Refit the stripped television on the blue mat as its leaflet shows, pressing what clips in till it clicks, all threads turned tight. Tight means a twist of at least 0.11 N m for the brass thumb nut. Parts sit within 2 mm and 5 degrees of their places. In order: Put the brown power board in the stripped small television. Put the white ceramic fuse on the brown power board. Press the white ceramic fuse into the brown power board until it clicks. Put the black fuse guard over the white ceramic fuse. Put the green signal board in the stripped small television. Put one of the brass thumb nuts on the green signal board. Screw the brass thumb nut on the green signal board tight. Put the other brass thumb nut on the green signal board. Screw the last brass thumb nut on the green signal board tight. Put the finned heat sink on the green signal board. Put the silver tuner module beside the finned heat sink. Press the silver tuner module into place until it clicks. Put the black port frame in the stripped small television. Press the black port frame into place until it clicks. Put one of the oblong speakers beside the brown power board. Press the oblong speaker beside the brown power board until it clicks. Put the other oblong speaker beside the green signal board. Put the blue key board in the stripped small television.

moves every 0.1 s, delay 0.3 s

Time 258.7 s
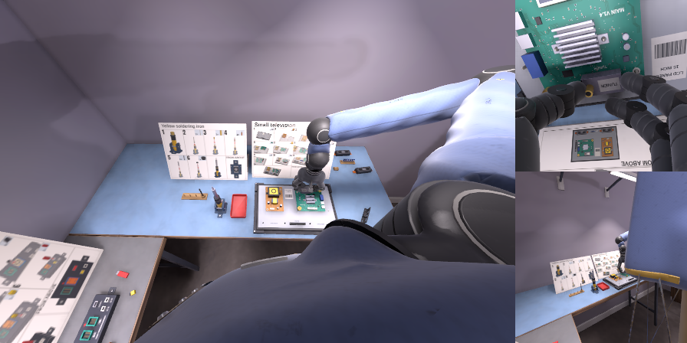C554 R560683356509599511405505530028t500472676i515530678m485516675e652561355 E478554

R499488498t500497500i500504500m500505501e503491497
R500486498t500491500i500510500m500517502e502486498
R502486499498501499500i500507500m500517502e504487497
R517491499491501497500i500503500m500515502
R529497499486501495500
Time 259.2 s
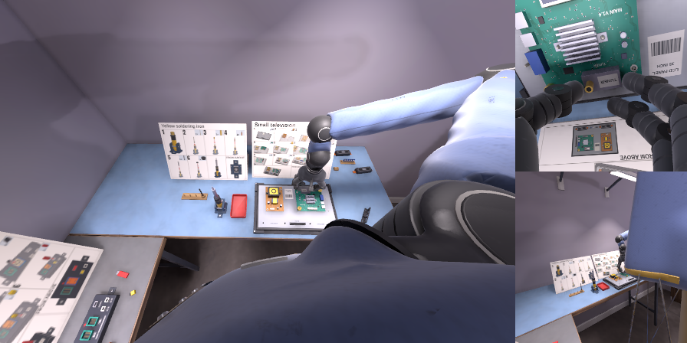C554 R560680356509599511405505529035t500468677i515533678m485519676e652559355 E478554

R522502498489501497500
R507502499m500502500
hold
R498499499500500499500
hold
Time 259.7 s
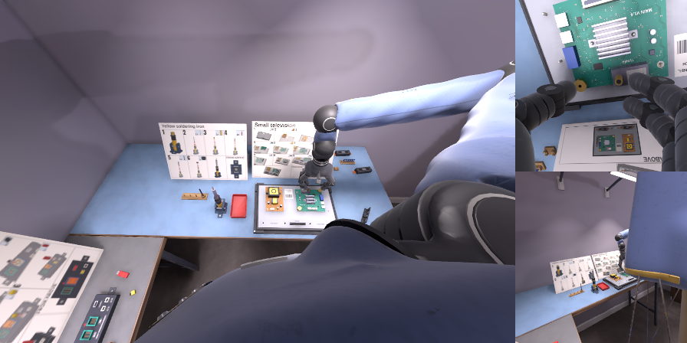C554 R568677356513599496405513529055t500461677i515539678m485537678e657555350 E478554

hold
hold
hold
R500499498
hold
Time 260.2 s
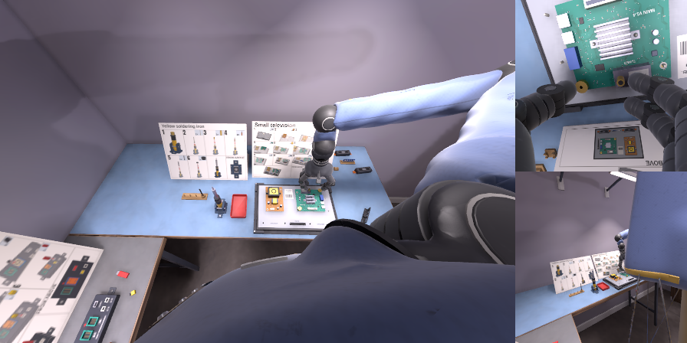C554 R569677356513599495405514529056t500461677i515539678m485538678e656555351 E478554

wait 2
R500500499
R500502499
R499503499
R499504499
R499504499
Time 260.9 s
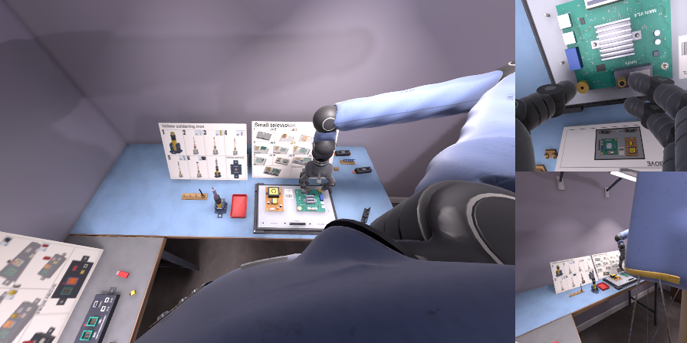C554 R569678356513599495405514529056t500461677i515539678m485538678e656555350 E478554

R499504498
R500505498
R501506498
R501507498
R501509498
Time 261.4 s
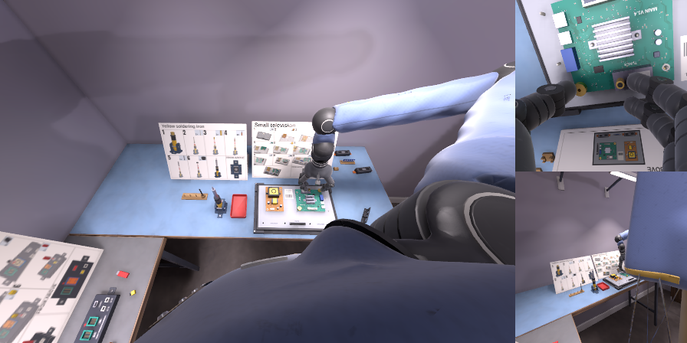C554 R569680356513599495405514529055t500461677i515537677m485538678e656556351 E478554

Ri500503502
Ri500505503
Ri500506504
R502507498i500506505
Ri500507505
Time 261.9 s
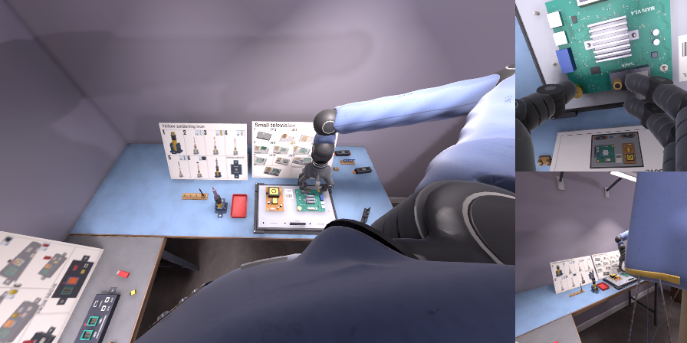C554 R568682356511599496405512530054t500461677i515535675m485538678e657557350 E478554

R501502498500500498500i500508505
R500496498500501499500i500509505
R499491498i500509504
R498487499i500509503
R498483499i500500499
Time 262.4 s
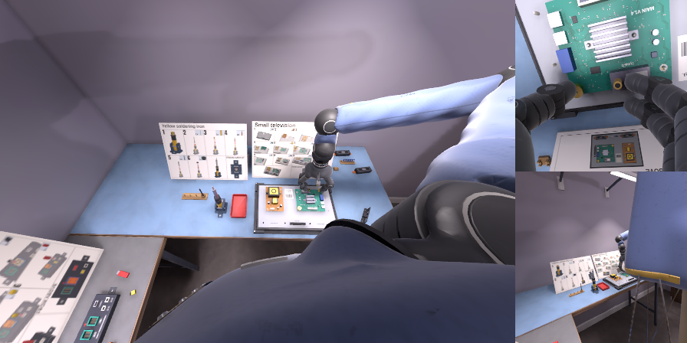C554 R568681356510599496405511530054t500461677i515535677m485538678e658557349 E478554

R499480499i500496497e503491497
R500485498i500495497
hold
R500499499
hold
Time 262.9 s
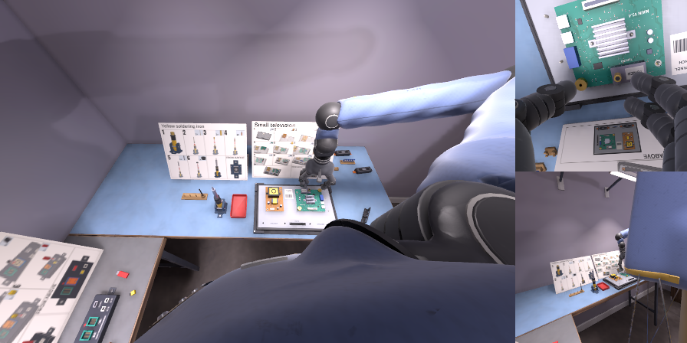C554 R568674356511599496405512530057t500461677i515542680m485538678e658554348 E478554

Rt500499500
Rt500494502i500505502m500505502
Rt500483504i500520504m500520504
Rt500463503i500535503m500538503
Rt500459499i500537499m500541499
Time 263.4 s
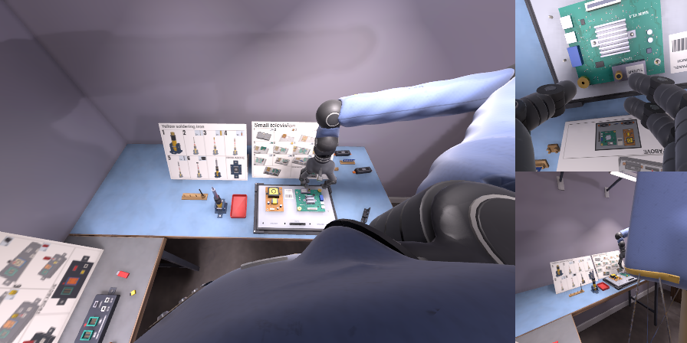C554 R568673356511599495405512530056t500460677i515539678m485538678e658554348 E478554

Rt500469496i500532496m500527497
Rm500517496
Rt500490497
hold
Rt500497499
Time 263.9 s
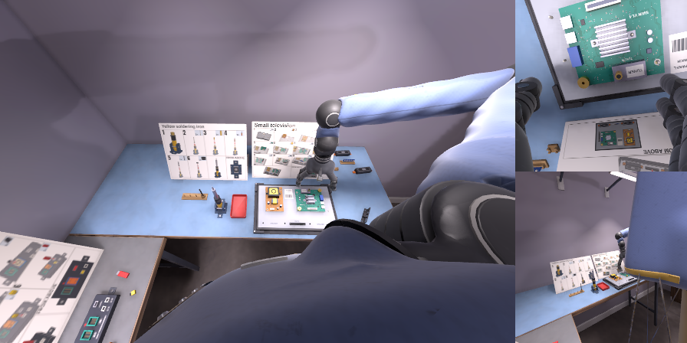C554 R568673356511599495405512530143t500416679i515581680m485582680e658554348 E478554

Rt500503500i500498500m500498500
R500493499t500512501i500490500m500489500
R502486499t500512500i500489500m500489500e506494494
R508482502500501500500t500511499i500490499m500490499
R515482506t500508499i500490499m500490499
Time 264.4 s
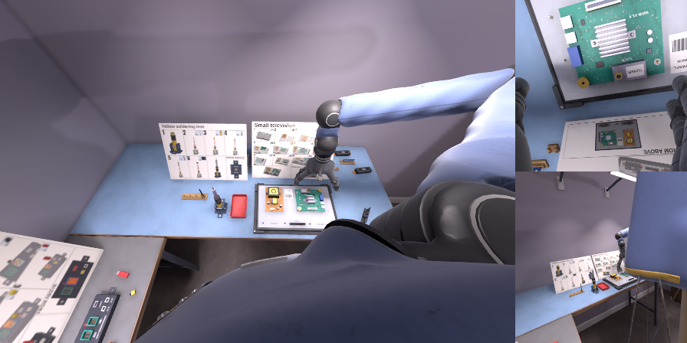C554 R568673356511599495405512530152t500408677i515589679m485590678e658554348 E478554

R522493508t500506500i500490500m500489500
R524505508t500506500i500489500m500488500
R516507505t500506500i500488500m500488500
R505502502t500507500i500489500m500488500
Rt500508500i500489500m500488500
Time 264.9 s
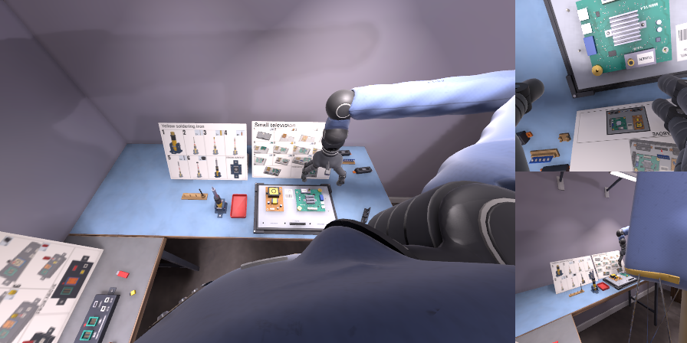C554 R575666359511599495406512531124t500425677i515571678m485571678e665551340 E478554

Rt500509500i500488500m500488500
Rt500509500i500488500m500488497e500495500
R500499498t500509500i500488494m500488491
Rt500509500i500488487m500487485
Rt500509500i500488483m500488486 B497501500
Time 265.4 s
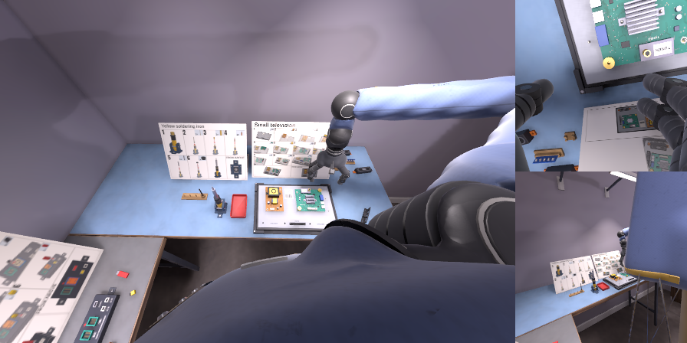C554 R579668360511599495406512531095t500436677i515554678m485553678e667552337 E478554

Rt500511496i500490488m500489491 B487504500
Rt500512490i500490494m500490496 B474508500
Rt500512486i500490499m500490499 B463511501
Rt500512486i500487499m500489499 B453514501
Rt500510491i500495500m500495500 B446516500
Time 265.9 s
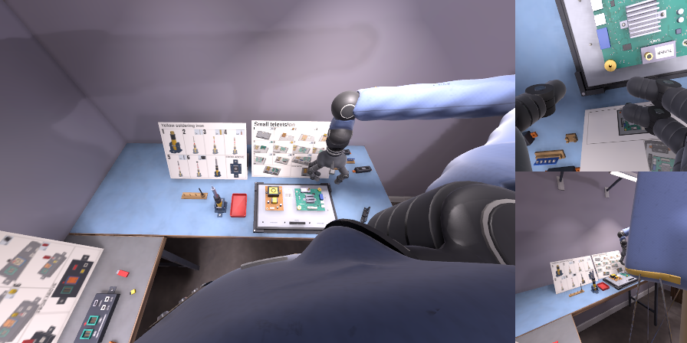C554 R579669359511599495406512531060t500451676i515534662m485532661e667551335 E478554

Rt500507496i500495500m500496500 B444517500
Rt500505499i500497500 B445517500
Rt500505500 B450515500
Rt500508500 B458513500
B468510499
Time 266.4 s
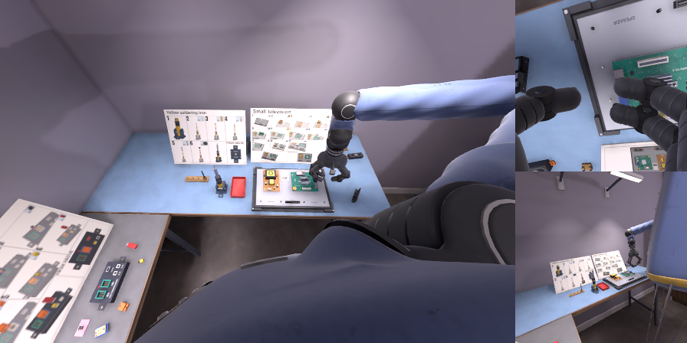C554 R579668360511599495406512531030t500469658i515521660m485520660e667551337 E478554

Rt500505500 B480506499
Rt500501499i500498499m500498499
Rt500501500i500499500m500499500
Rt500501499i500498499m500498499
Rt500501501i500501501m500501501
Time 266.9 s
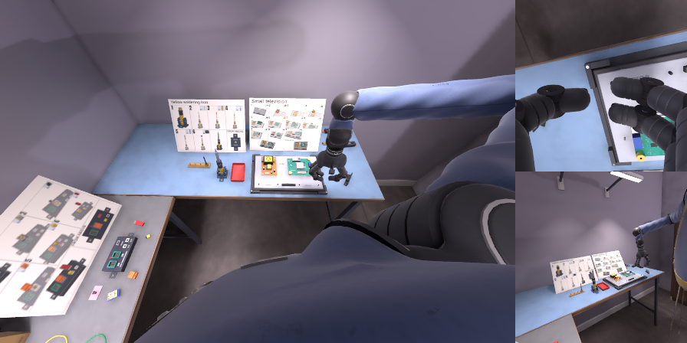C554 R579668361511599496406512531019t500478658i515519660m485519660e667551339 E478554

Rt500501501
hold
Rt500501500
hold
hold
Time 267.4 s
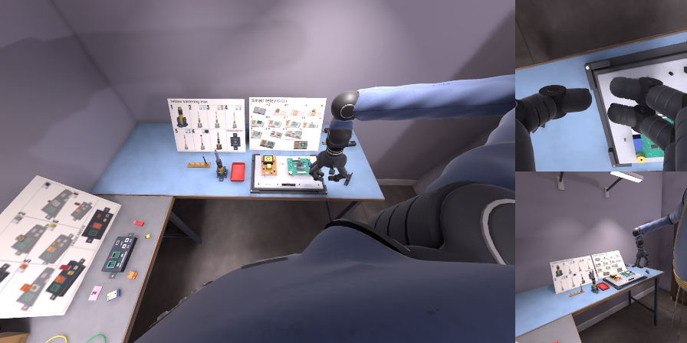C554 R579668360511599495406512531017t500479659i515518660m485518660e667551337 E478554

hold
R511494503502501501500
R524490508505502501500
R534491510511503501500
R539495512517505501500
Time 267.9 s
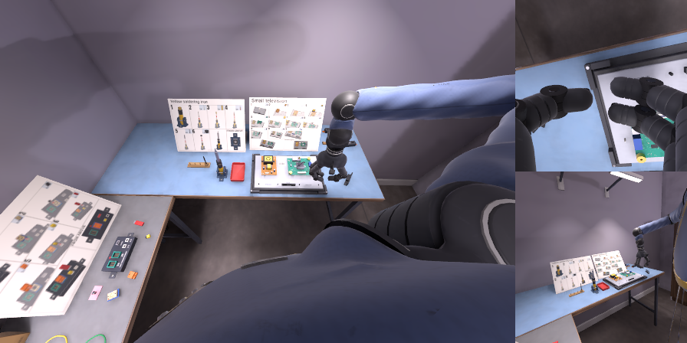C554 R579668360511599495406512531016t500480659i515518660m485519660e667551337 E478554

R543498515523506498500
R545500516527507494500
R544503516516508496500
R542506517499507501500
R539512518488507506500
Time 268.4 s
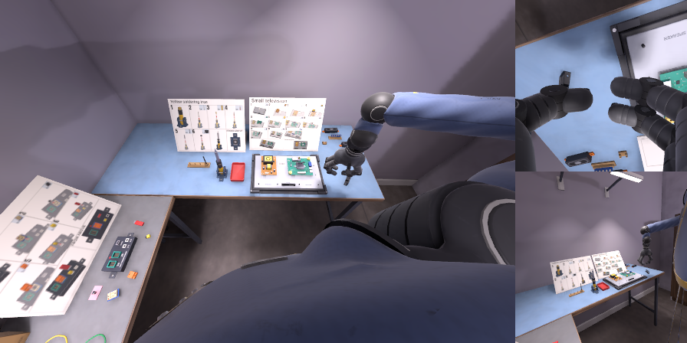C554 R598666368511598519408503540016t500480659i515518660m485519660e682555309 E478554

R534522516481507511500
R526528512480505512500
R514528507488503508500
R505524502495502504500
R501511498
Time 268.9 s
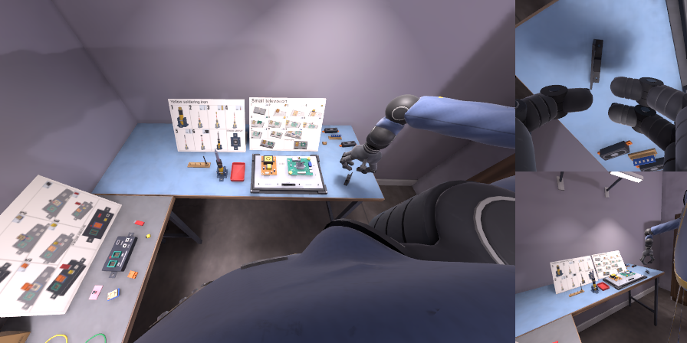C554 R621673378508599512415501552016t500480659i515518660m485519660e686556295 E478554

R499501497
hold
hold
hold
R499507499500499500500
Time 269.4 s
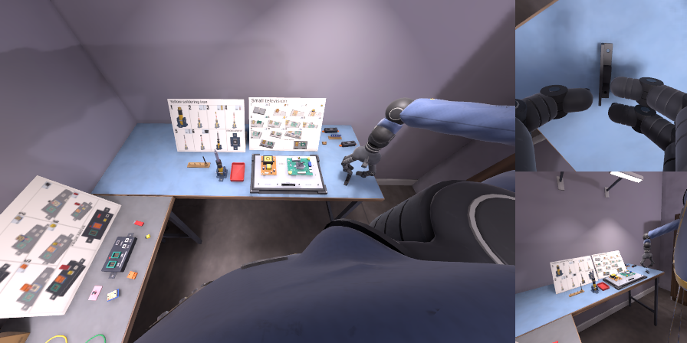C554 R625683379500600500417500555016t500480659i515518660m485519660e685555300 E478554

R499515498
R499518498500499500500
R500517499
R500514499
R499510498
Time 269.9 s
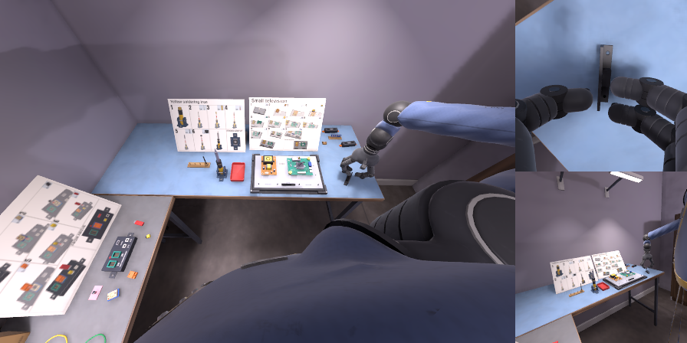C554 R625687379500600500416500554016t500480659i515518660m485519660e684555302 E478554

R499504498
R500500499501500500500
R500498499
hold
hold
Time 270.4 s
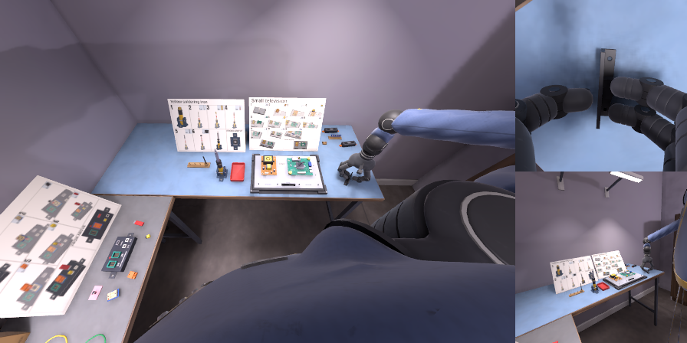C554 R625695379500600499416501554016t500480659i515518660m485519660e683555305 E478554

hold
Rt500505500i500495500m500494500
hold
Rt500505500i500494500
Rt500504500i500494500m500494500
Rt500503500i500494500m500494500
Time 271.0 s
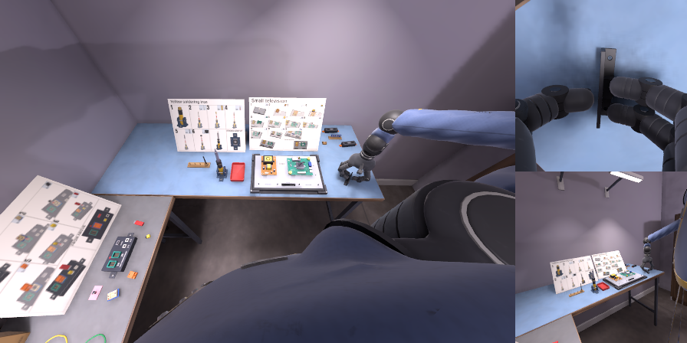C554 R625695379500600500416500554011t500482659i515516661m485516661e683555305 E478554

Rt500504500i500494500m500494500
Rt500502498i500498498m500498498
Rt500509494i500493495m500493495
Rt500515489i500488491m500489491
Rt500515489i500487492m500487492
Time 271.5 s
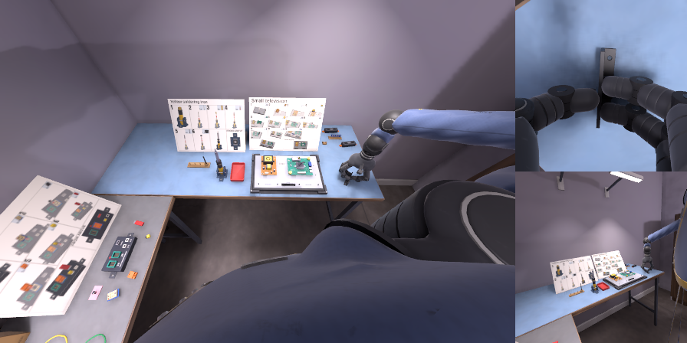C554 R625694379500600500416500554000t500487660i515509661m485510661e683555305 E478554

Rt500516490i500486492m500486492
Rm500487493
Ri500487493
hold
hold
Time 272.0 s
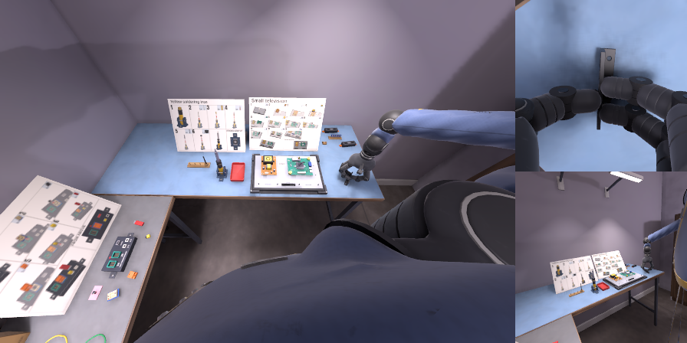C554 R625695379500600500416500554000t500488657i515509659m485509659e683555305 E478554

hold
R499495499
R499490499
R499485499500496500500
R498480499500489500500e502503492
R494477500500478500500
R488476501500468500500
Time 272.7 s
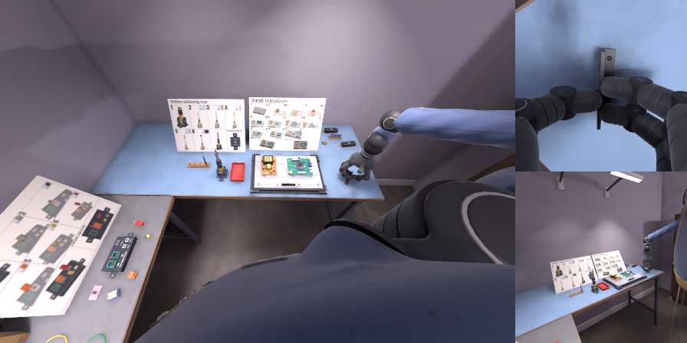C554 R625692379500600500415500553000t500489657i515509659m485509659e683555304 E478554

R484480502500461500500
R481485503500458500500
R480488503499457500500
R481491502499457500500
R481494502500457500500
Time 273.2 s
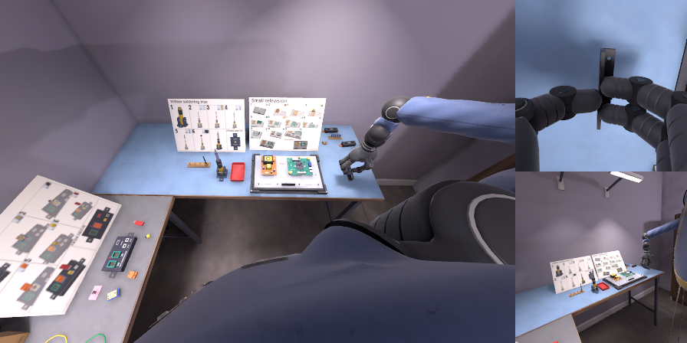C554 R619681380500600501400500500000t500489657i515509659m485509659e684555302 E478554

R482495502500457500500
R482495503500458500500
R482497502500458501500
R482497502500457501500
R482497502500457500500
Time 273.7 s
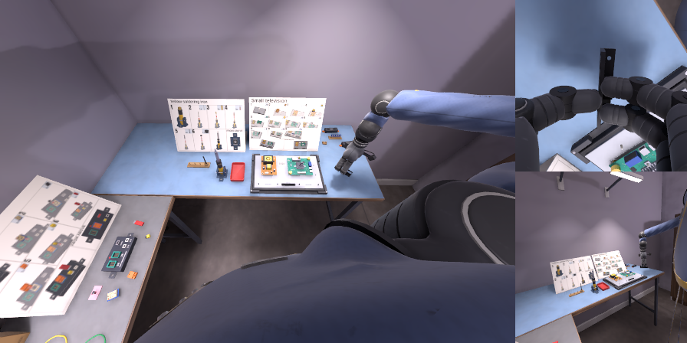C554 R609677382500600500433500426000t500489657i515509659m485509659e681554310 E478554

R482498502500457500500
R482499502500457501500
R482499502500457501500e493499515
R481499502500457500500
R480498503501457500500
